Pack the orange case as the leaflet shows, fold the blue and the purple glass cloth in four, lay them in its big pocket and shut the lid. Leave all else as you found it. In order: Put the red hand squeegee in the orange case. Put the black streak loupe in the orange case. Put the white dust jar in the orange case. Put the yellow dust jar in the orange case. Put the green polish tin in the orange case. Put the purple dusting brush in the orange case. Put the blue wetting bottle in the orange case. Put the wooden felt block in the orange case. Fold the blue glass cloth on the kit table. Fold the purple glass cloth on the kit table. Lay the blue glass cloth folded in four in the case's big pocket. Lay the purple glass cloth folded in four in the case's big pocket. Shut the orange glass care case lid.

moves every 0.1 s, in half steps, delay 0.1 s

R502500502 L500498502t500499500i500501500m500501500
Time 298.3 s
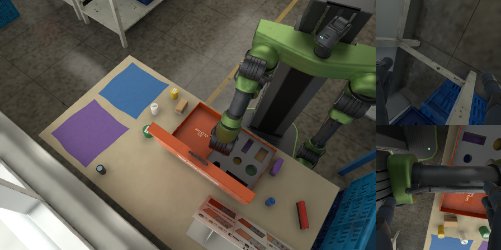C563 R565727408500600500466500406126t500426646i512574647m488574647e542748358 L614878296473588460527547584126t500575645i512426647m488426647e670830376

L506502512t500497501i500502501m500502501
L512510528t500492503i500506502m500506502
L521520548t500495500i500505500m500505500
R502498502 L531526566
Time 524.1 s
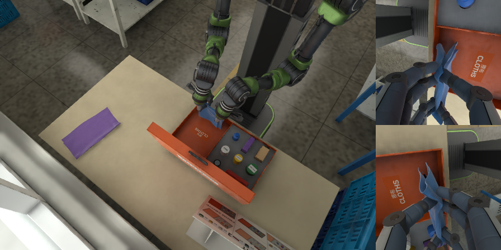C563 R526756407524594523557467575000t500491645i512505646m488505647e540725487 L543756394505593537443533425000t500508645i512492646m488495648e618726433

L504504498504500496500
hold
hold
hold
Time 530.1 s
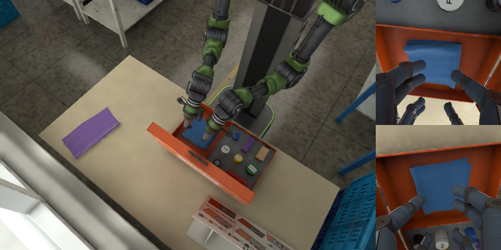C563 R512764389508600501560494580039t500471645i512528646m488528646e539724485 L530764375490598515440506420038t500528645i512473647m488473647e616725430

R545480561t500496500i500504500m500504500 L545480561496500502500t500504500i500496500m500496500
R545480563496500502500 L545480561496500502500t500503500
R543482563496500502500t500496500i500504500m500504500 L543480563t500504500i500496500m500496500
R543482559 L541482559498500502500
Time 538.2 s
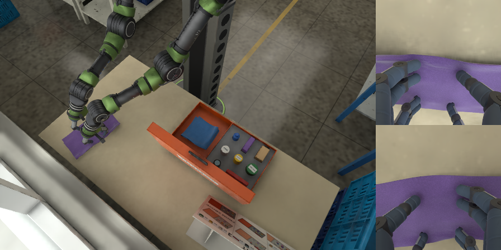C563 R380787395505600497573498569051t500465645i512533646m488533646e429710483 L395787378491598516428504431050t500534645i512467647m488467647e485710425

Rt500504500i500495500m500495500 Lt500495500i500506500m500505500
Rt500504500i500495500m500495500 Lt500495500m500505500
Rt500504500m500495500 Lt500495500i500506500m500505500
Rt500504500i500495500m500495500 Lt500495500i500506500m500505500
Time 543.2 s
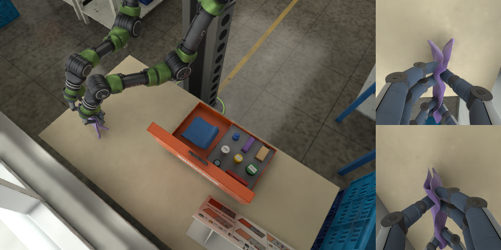C563 R387754401503600496573500568000t500489645i512503646m488502648e435717492 L402754385488598513427500432000t500510646i512492646m488495648e495718433

R541462545 L543462543
R543470547 L545468547500498500500
R547478549 L549478549
R551484551500498500500 L553484551
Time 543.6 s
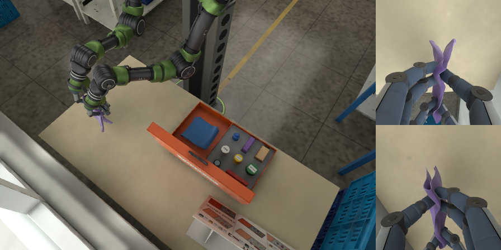C563 R393748408503600496572501569000t500489645i512503646m488502648e438720497 L408748392488598513428500431000t500510646i512492646m488495648e500721436

R553488553 L555490553
R553492555 L555492555
R553494557 L555494555
R553494557502498498500 L555494555500498500500
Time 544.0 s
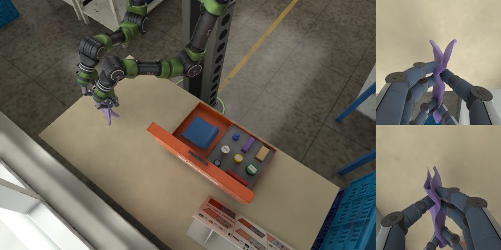C563 R401746415503600495572501570000t500489645i512503646m488502647e443723504 L417746400488598512428500431000t500510646i512492646m488495648e508724441

R553494557 L557494555
R553492555 L555492555
R553494555 L555494553
R551494553 L553494551
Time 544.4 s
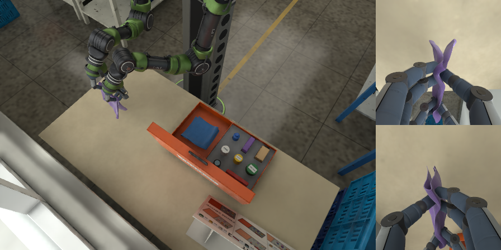C563 R410745424504600496571500570000t500489645i512503646m488502648e447725513 L425745409487598512429499430000t500510646i512492646m488495648e516726447

R547496549 L549496549500498498500
R543496543500498500500 L545496543
R535496539 L537496537
R529496532 L532496531
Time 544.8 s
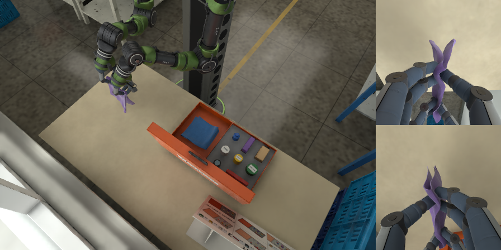C563 R417744432504600496571500570000t500489645i512503646m488502648e450727520 L433744416487598512429499430000t500510646i512492646m488495648e524727451

R520496522 L522498520
hold
hold
hold
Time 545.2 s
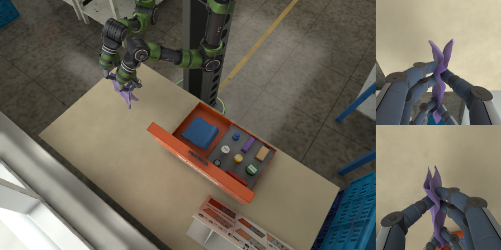C563 R421743436504600496570500571000t500489645i512503646m488502648e452727524 L437743420488599512429500429000t500510646i512492646m488495648e528728452

hold
hold
B500501500
B497505501
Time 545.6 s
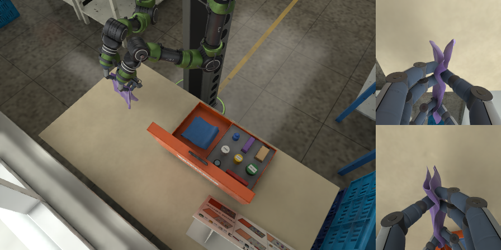C563 R421743436504600496570500571000t500489645i512503646m488502648e452727524 L437743420488599512429500429000t500510646i512492646m488495648e528728452

B492512503
R504500500 B485521505
B480530507
L512498498 B475537509
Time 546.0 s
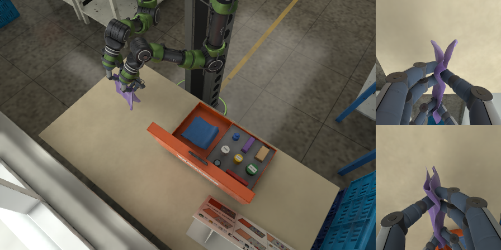C563 R426743434505600496570500572000t500489645i512503646m488502648e457727523 L442743419488599512430500429000t500510646i512492646m488495648e534728451

B471543511
B467549513
B464553514
B462556514
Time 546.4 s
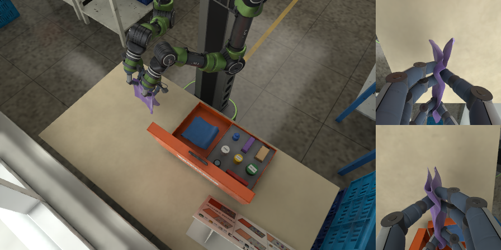C563 R451743428504600496568500574000t500489645i512503646m488502648e478727518 L467743413487599511432500427000t500510646i512492646m488495648e557728448

B461557514
B461558514
B461557515
B462555514
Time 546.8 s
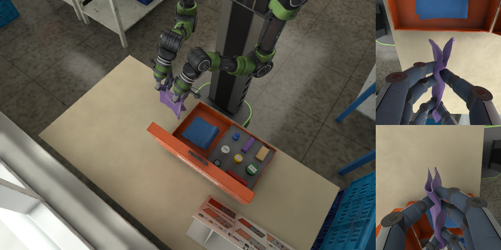C563 R483743420504600496564500576000t500489645i512503646m488502648e506727511 L500743406487599511435500424000t500510646i512492646m488495648e588728445

B465551513
B468547512
B472541511
B477535509
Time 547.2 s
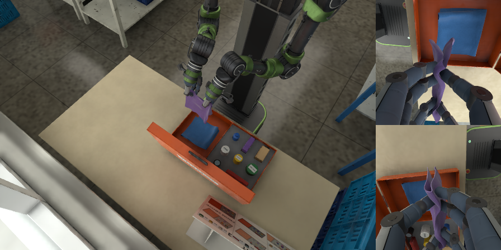C563 R513743414504600497561500579000t500489645i512503646m488502648e532727506 L531743401486598511438500421000t500510646i512492646m488495648e617728444

B482527507
B487519505
B493510502
hold
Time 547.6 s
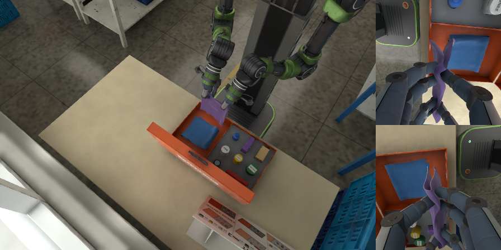C563 R530743411504600497560500580000t500489645i512503646m488502648e547727504 L548743398486598510440500420000t500510646i512492646m488495648e633728443

hold
hold
hold
hold
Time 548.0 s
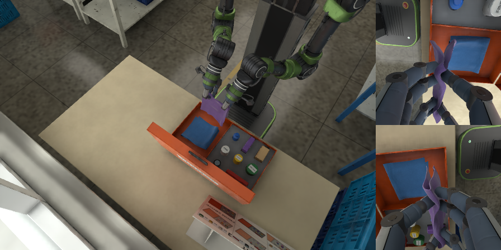C563 R530743412505600497560500580000t500489645i512503646m488502648e547727504 L547743398486599510440500420000t500510646i512492646m488495648e634728443

hold
hold
hold
hold
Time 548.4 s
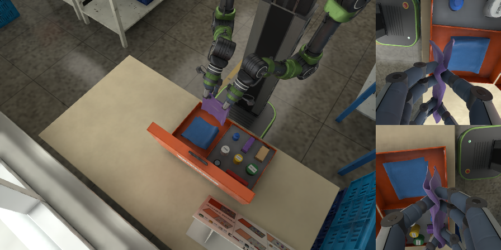C563 R531743412504600497560500580000t500489645i512503646m488502648e547727504 L548743398486599510440500420000t500510646i512492646m488495648e634728443

R500500502 L500500502
hold
hold
R504502506504500498500 L504502506504500498500
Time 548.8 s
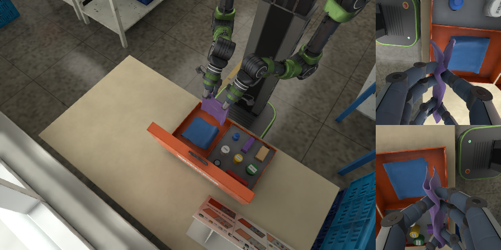C563 R530743412505600497560500580000t500489645i512503646m488502647e548727504 L548743398486599510440500420000t500510646i512492646m488495648e634728443

R506504512508500494500 L506504512508500494500
R508510518514500490500 L510508518514500490500
R510512522516500488500 L512512522516500486500
R512514524518502486500 L514514524518500486500
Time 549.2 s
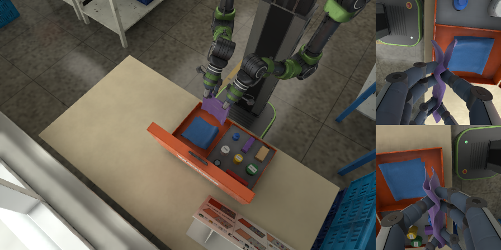C563 R531744413507600500559496580000t500489645i512503646m488502647e547727503 L549743400488598514440504420000t500510646i512492646m488495648e633728443

R512514526520502486500 L514514524520500484500
R512516526520502484500 L512514524520500484500
R510518526520500484500 L512516524520500484500
R508522522520500484500 L510522522520500484500
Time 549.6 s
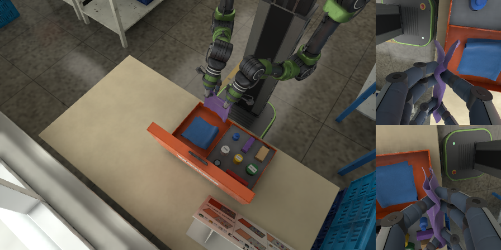C563 R533746417515598510559483579000t500489645i512503646m488502647e547727501 L551746404496597524441517421000t500509646i512492646m488495648e631727441

R508528518520500486500 L510528518520500484500i500516492
R506532514520500486500 L508534514520500484500
R504536512520500486500 L506538510520500486500
R502536508518500486500 L504536506518500486500
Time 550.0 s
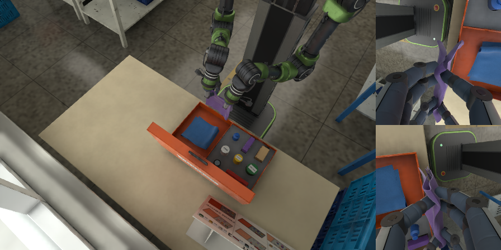C563 R535750420522595521557470576000t500489645i512503646m488502647e546727500 L552750407504594534443530424000t500509646i512492646m488495648e629727440

R502534508516500488500 L504534506516500488500
R500524506512500492500 L502524504
R500514504 L502514504506500494500
hold
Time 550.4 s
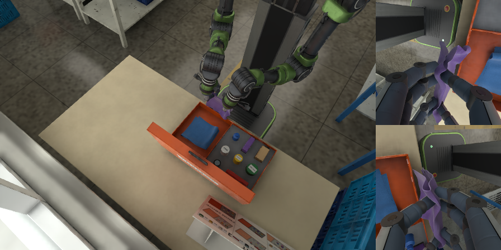C563 R535755422529591529555459573000t500489645i512503646m488502648e546727498 L553755408510590543445541427000t500509646i512492646m488495648e627727439

hold
L502502500500500500500
hold
hold
